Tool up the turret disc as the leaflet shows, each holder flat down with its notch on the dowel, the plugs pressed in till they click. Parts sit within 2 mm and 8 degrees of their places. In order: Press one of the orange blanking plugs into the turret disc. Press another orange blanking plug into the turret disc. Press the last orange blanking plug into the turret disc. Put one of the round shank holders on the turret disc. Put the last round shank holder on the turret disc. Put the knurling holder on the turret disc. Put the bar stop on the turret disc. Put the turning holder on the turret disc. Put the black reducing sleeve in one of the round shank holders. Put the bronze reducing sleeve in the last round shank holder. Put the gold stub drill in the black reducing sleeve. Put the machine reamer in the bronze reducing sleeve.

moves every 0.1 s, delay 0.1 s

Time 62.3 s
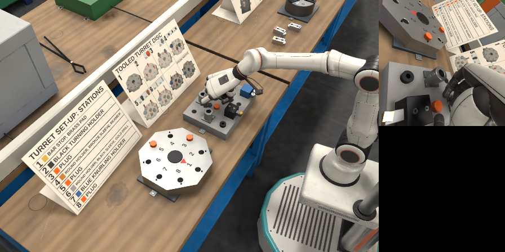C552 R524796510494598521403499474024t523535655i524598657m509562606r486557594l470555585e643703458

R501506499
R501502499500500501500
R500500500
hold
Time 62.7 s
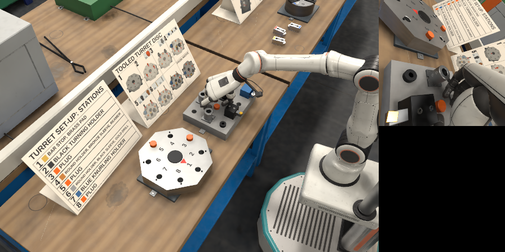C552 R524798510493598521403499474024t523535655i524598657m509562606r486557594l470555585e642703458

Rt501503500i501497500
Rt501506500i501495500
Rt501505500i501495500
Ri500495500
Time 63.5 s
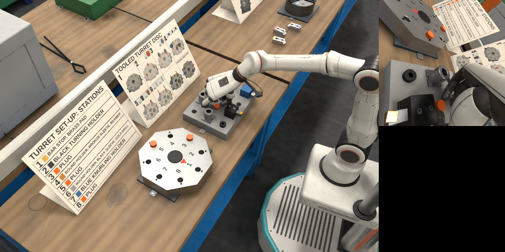C552 R524798510493598521403499474012t524542655i525589657m509562606r486557594l470555585e642703459

Rt500501500i500499500
Rt500503498i500497498m500500499r500500499l501500499
Rt501506497i501493496m500499495r500500496l501501496
Rt501510496i502490495
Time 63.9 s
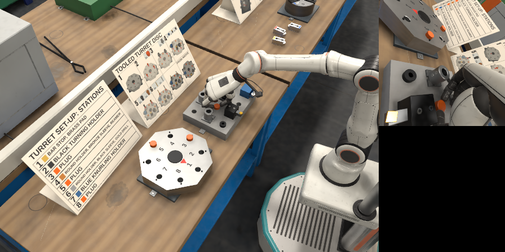C552 R524798510493598521403499474010t524543655i525587657m509562605r486557593l470555584e642703459

Rm500500495r500500496l501501496
Rt501510496i502490496m500500495r500500496l501501496
Rr500500496
Rm500500496r499501496l500501497
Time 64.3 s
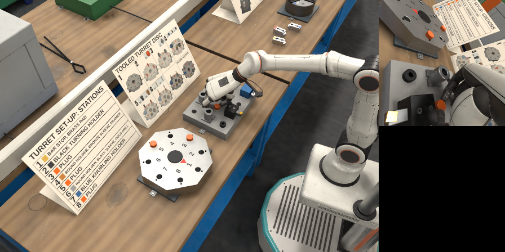C552 R524798510493598521403499474009t525544654i526586656m509561598r486557587l470557579e642703459

Rm500500496r499501496l500501497
R501498500
R501493500m500500496r500501496l500501497
R501486500
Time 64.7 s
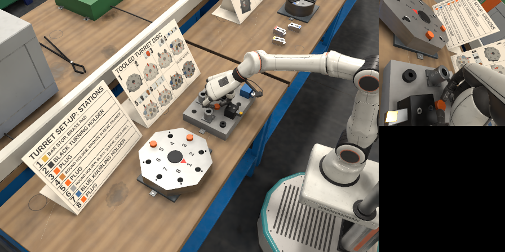C552 R524798510493598521403499474008t525544654i526586656m509561593r486558583l470558575e642703459

R501478498m500501497r500502498l500501498
R500473496
R496469490m500502498r499502499
R493468481500499500500
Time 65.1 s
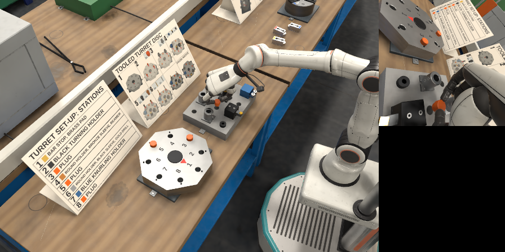C552 R523788509493597521403498474009t525544654i526586656m509562590r486560580l469559573e644703457

R488473469500498500500
R485480460500498499500
R482490454500497499500
R480496450499496500500
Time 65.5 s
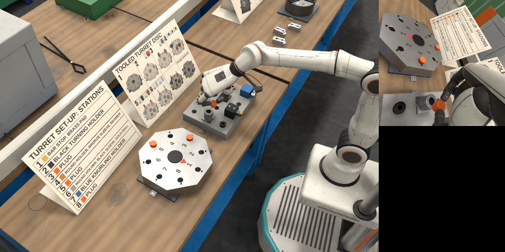C552 R517778495493598521404500472010t525544654i526586656m509564589r485560580l469559573e646702455

R481500451499497501500
R481500451500497501500
R481499450500497501500
R481499450499497501500
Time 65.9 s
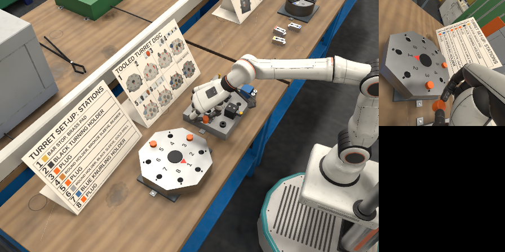C552 R508778473493597521406500467010t525544654i526586656m509564589r485560580l469559573e643703453

R481499451499496501500
R481499451499496501500
R481499451499497501500
R481499450499497501500
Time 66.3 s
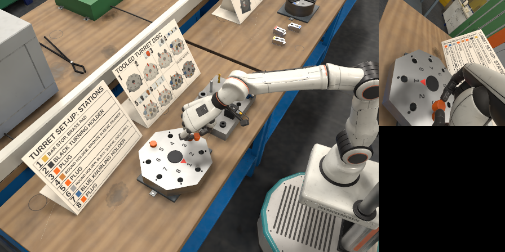C552 R499778451492598521407500463010t525544654i526586656m509564589r485560580l469559573e637704451

R481499451499497501500
R481500451499496501500
R483503455
R485508460499497501500
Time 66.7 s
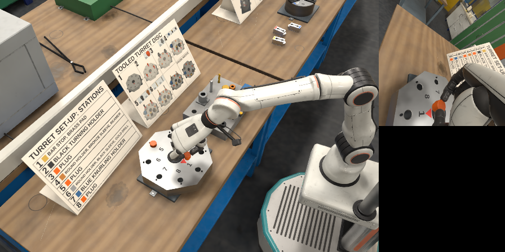C552 R490778430491597520409500459010t525544654i526586656m509564589r485560580l469559573e627706447

R488514469
R492518478499498501500
R496519488
R499518496
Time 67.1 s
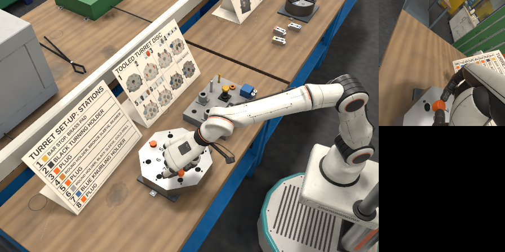C552 R484785418491598520410500456010t525544654i526586656m509564589r485560580l469559573e620710443

R501510500
R502503501499500501500
hold
hold
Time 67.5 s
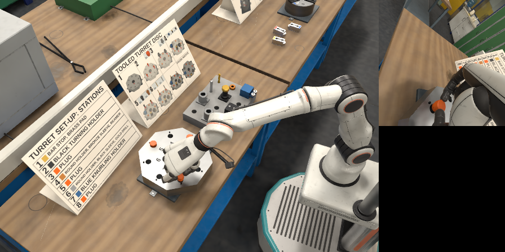C552 R484789417490598519410499456010t525544654i526586656m509564589r485560580l469559573e619710443

hold
R501498501
hold
R501497502
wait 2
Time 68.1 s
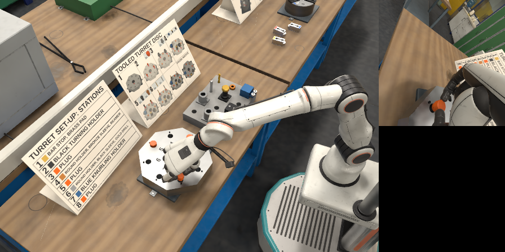C552 R484788417490598519410499456010t525544654i526586656m509564589r485560580l469559573e619710443

hold
R501502500501500500500
R501504499502500500500
R501505499
R501505500
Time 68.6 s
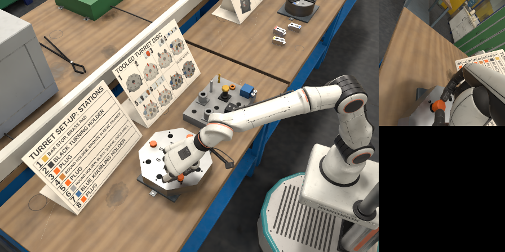C552 R484790417490597521410500456010t525544654i526586656m509564589r485560580l469559573e619710443

R501505501
R501504501
hold
hold
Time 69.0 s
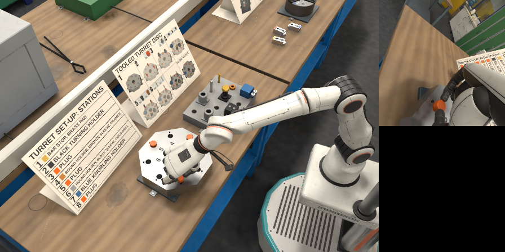C552 R484792417490597521410500456010t525544654i526586656m509564589r485560580l469559573e618710443

hold
R501502501
R501504500
R501505500
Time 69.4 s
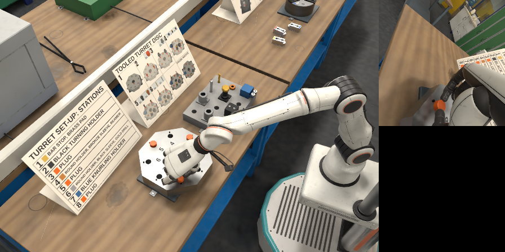C552 R484793417490597521410500456010t525544654i526586656m509564589r485560580l469559573e618710443

R502505500
R502507501
R501508501
R501508500
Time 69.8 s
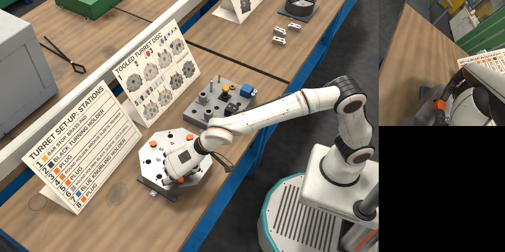C552 R484794417489597521410499456010t525544653i526585656m509564589r485560580l469559573e618710442

R502507500
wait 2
R502503501
R502499501
R502497500
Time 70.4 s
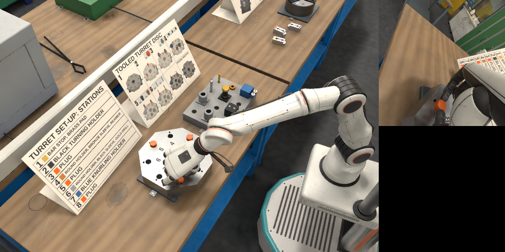C552 R484794417489597521410499456010t524543653i526585655m509564589r485560580l469559573e618710443

R502495500
hold
hold
hold
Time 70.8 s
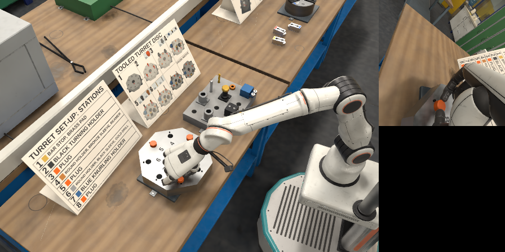C552 R484793417490597521410500456010t525544654i526586656m509564589r485560580l469559573e618710442

R501498500t501505499i501495498
R501499500t500499500i500499500
Rt500499500i500501500
Rt500498500i500502500
Rt500498499i500502499
Rt500497499i499503499
Rt499492500i498509499m500499506r500499502l501498503
Rt499494501i498510500m500499508r500497509l500498504
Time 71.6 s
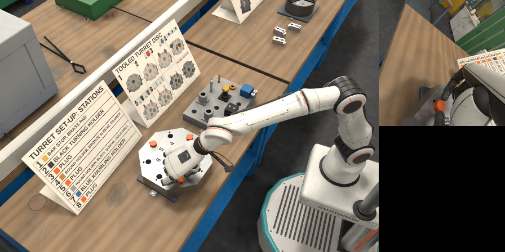C552 R484793417490597521410500456016t524540653i525590656m509563589r485560580l469559573e618710442

Rm500501510l501497508
Rm499500509r500499504
Rm499499507r500500503l500500504
Rm500499505r500500503l500500502
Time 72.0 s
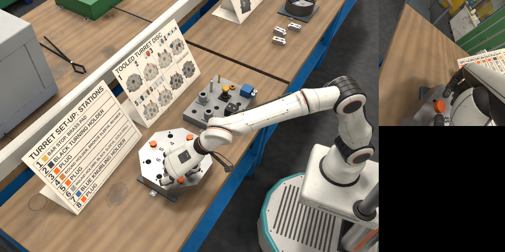C552 R484793417490597521410500456025t523534654i524598656m509563602r486557588l469556581e618710442

Rt500501500l501500503
Rr500500503l501500502
Rm500500501r500500503l501500502
R502499500
hold
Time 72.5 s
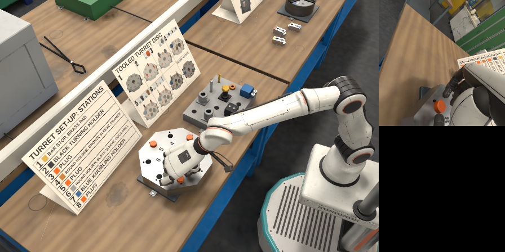C552 R484793417490597521410500456024t523535655i524599656m509562605r486557593l470556584e618710442

hold
R501499501
hold
R501496501
R501489500
R501483500
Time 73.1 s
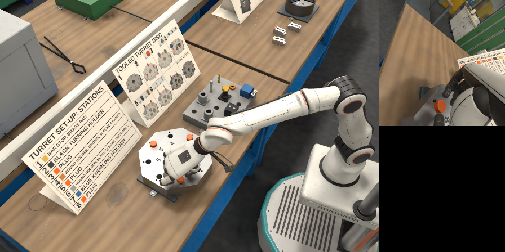C552 R484793417490597521410500456024t523535655i524599656m509562606r486557594l470556585e618710442

R502481501
R501484501
hold
hold
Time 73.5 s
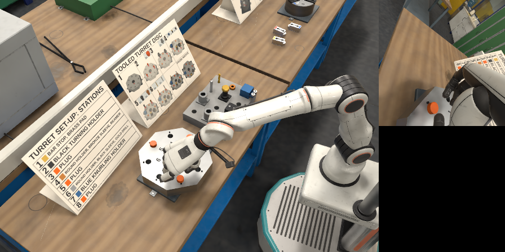C552 R484786417490597521410500456024t523535655i524599656m509562606r486557594l470556585e619710443

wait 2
Rt500499502i499501503
Rt501491511i498512513
Rt500475521i497530521
Rt502460519i499541516
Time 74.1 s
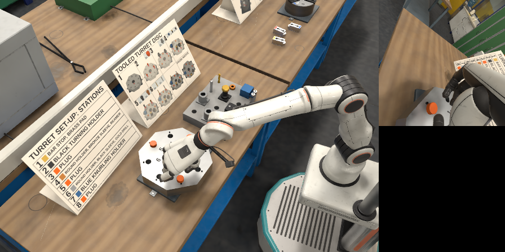C552 R484786417490597521410500456029t524532659i522603662m509562606r486557594l470556585e619710443

Rt498462508i501532505
Ri502513499
Rt497490498i500505498
Rt499496499i500505498
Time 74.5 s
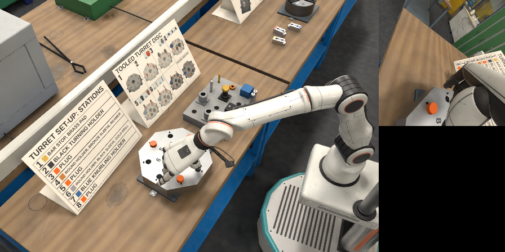C552 R484786417490597521410500456093t523489676i522643678m509562606r486557594l470556585e619710443

hold
hold
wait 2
R503487506499500500500
R505477513497499499500t500508501i499500500
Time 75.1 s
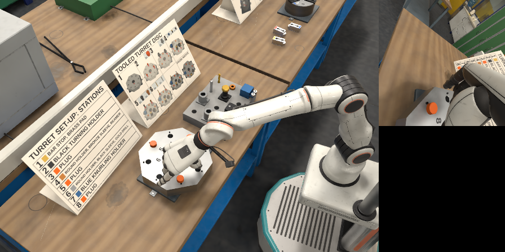C552 R484786417490597521410500456097t522485675i522643678m509562606r486557594l470556585e619710443

R509475526493499496500t500513501i500494500
R514483538489498493500t500516501i500491500
R516490549486498492500t499513500i500490499
R517495554484498491500t500513500i500490499
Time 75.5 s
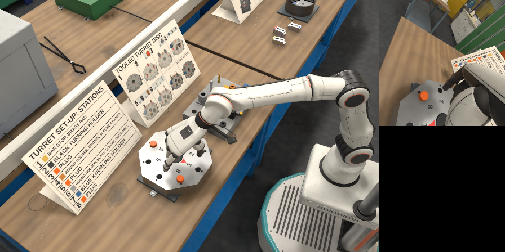C552 R489777429495600509411500454077t522500677i522634678m509562606r486557594l470556585e622708447

R518499555483498491500t500513500i500489500
R518500557483498490500t500513500i500487500
R519500557484498490500t500511500i500487500
R518501556484497489500t500510500i500488500
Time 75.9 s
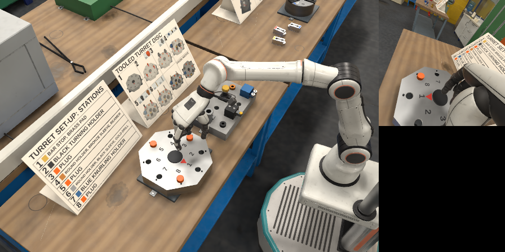C552 R497777451507599484413499451053t521516677i522619678m509562606r486557594l470556585e620709457

R518501555484497489500t500509500i500488500
R518503555484497489500t500509500i500495500
R518503555485498489500t500502500i500495500
R518504554485498488500t500502500i500497500
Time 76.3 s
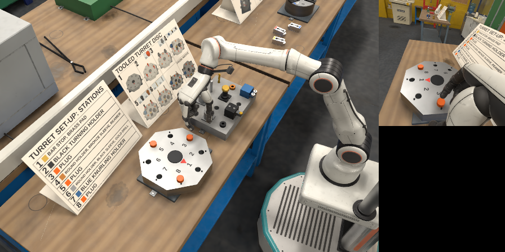C552 R506777474521590463415498448036t522527677i522607678m509562606r486557594l470556585e611716471

R516505547486497489500
R514508541488497490500t500508499i500492499m500500497r500500497l500500498
R511511529491498493500t500502500i500499500m499500500r501500500l500499500
R508514518495499495500t500507499i500493499m500500498r500500498l500500498
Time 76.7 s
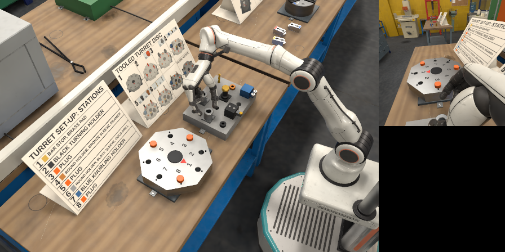C552 R512778492533578447416498446029t522531676i522601678m509562604r486557592l470556584e602730487

R505510508498499497500t500497501i500503501m500500502r500500502l501500501
R502503502499499498500
hold
Rt500499500
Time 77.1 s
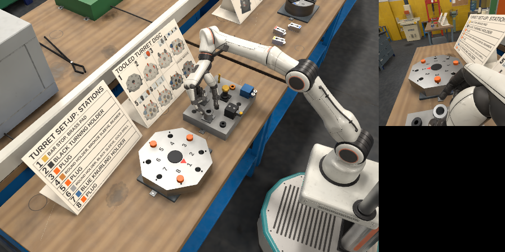C552 R514782496536575444417499445032t522530677i522603678m509562605r486557594l470556584e600735491

hold
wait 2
R500500499
hold
hold
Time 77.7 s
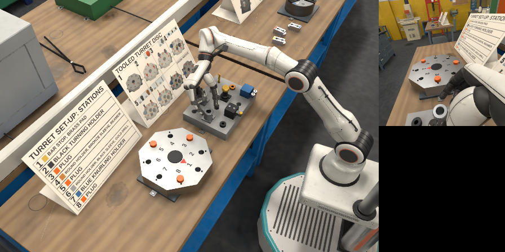C552 R514782495536575445417500445032t522529677i522604678m509562605r486557594l470556585e599735491

hold
R501506499
R501513499
R501514500
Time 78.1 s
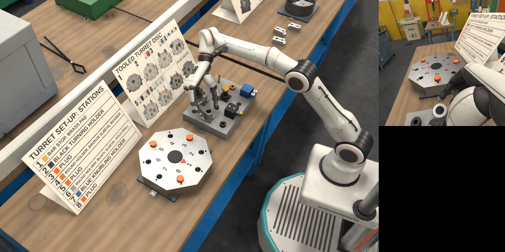C552 R514784495536575445417500445032t522529677i522604678m509562605r486557594l470556585e599735491

R501511500
R501506500
hold
hold
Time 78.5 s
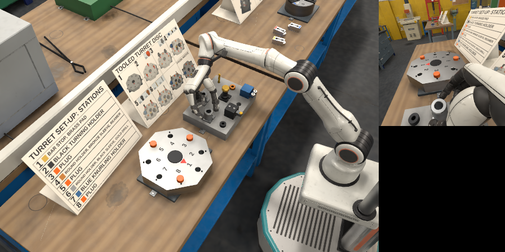C552 R514788495537575445417500445032t522529677i522604678m509562605r486557594l470556585e599736491

Rt500504500i500496500
Rt500506500i500494500
Ri500494500
Rt499505500i499493500
Rt499505500i499493500
